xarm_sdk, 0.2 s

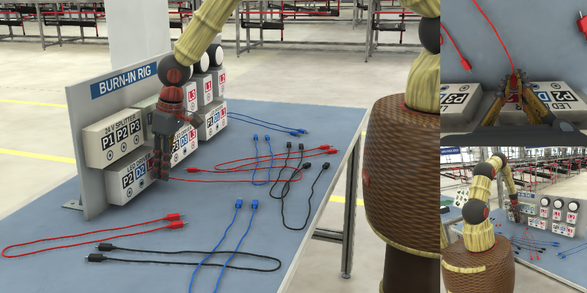R 733 -40 51, 18 -7 -98, 38 92 0, 14. Camera 572 1161 558, 0 -94 -35, -100 1 -4
arm.set_servo_cartesian([733.4, -39.8, 51.5, 180.0, 11.1, 157.6])
arm.set_gripper_position(88)

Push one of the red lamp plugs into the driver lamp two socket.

arm.set_servo_cartesian([745.2, -44.3, 52.2, 179.9, 11.9, 157.4])
arm.set_gripper_position(0)
